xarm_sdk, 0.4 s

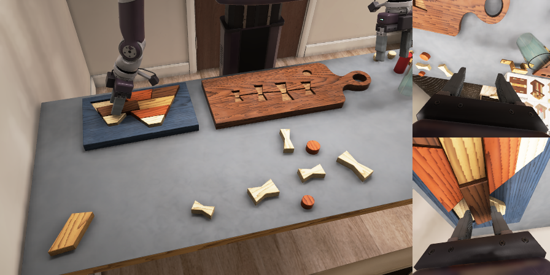R 226 -570 58, 0 -38 -92, 100 1 0, 42. L 348 263 191, 40 0 -92, 0 100 0, 68. Base. Camera 1087 -474 828, -65 15 -75, 23 97 -1
right.set_servo_cartesian([226.0, -569.8, 58.1, -179.7, 22.5, 90.7])
right.set_gripper_position(383)
left.set_servo_cartesian([348.1, 263.2, 191.4, -179.9, 23.6, -180.0])
left.set_gripper_position(619)
base.move(0.0, 0.0, 0.0)

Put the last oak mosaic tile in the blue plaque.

right.set_servo_cartesian([226.8, -570.5, 58.0, -179.7, 22.5, 90.8])
right.set_gripper_position(519)
left.set_servo_cartesian([348.1, 263.0, 191.5, -179.9, 23.6, -180.0])
base.move(0.0, 0.1, 0.0)
